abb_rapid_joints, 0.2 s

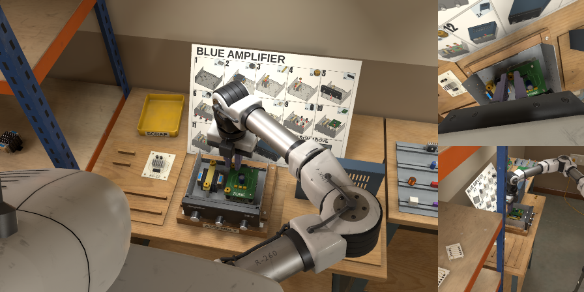R joints 59 97 -94 108 -85 84 -121, 718 -45 88, 0 0 -100, -18 -98 0, 14. Torso joints 672. Base. Camera 75 -190 961, 61 17 -77, 21 -98 -4
MoveAbsJ [59.4,96.7,-93.6,108.1,-84.7,84.3,-121.2], vmax, fine, tool0;
g_MoveTo 13.7;
Set_torso [672.2];
Set_base [0.0,0.0,0.0];

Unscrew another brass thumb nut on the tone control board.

MoveAbsJ [59.5,96.0,-92.9,108.1,-85.1,85.2,-149.2], vmax, fine, tool0;
g_MoveTo 23.7;
